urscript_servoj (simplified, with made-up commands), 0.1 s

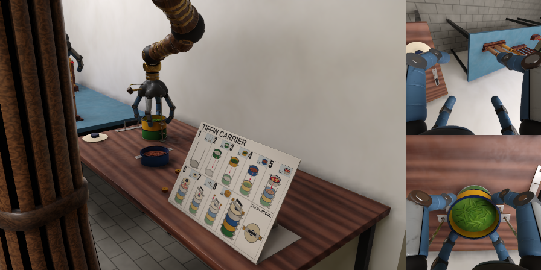R joints -15 66 -91 47 73 -73 39, 665 249 87, -1 0 -100, 90 44 0, 102, tips 0 -59 178, 61 1 179, 0 62 179, -60 1 178. L joints 106 89 -114 141 34 -72 -15, 462 583 321, 43 38 -82, -49 86 14, 134, tips 0 77 179, 77 0 179, 0 -76 179, -77 0 179. Torso joints 403. Base. Camera -524 -821 581, 78 53 -34, 56 -83 0
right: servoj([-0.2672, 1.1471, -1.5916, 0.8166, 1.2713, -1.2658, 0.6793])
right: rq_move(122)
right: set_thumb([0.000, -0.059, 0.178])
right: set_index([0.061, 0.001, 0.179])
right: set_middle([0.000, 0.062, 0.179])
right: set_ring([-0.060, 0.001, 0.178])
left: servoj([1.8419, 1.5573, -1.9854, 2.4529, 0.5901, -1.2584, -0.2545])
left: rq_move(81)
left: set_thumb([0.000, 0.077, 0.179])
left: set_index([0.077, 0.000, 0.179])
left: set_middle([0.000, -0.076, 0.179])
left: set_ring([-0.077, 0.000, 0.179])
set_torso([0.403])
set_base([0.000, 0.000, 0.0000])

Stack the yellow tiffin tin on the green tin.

right: servoj([-0.2706, 1.1440, -1.5901, 0.8099, 1.2679, -1.2604, 0.6773])
right: rq_move(141)
right: set_thumb([0.000, -0.030, 0.169])
right: set_index([0.015, 0.004, 0.161])
right: set_middle([0.002, 0.016, 0.161])
right: set_ring([-0.016, 0.001, 0.162])
left: rq_move(80)
set_base([0.000, 0.000, 0.0001])
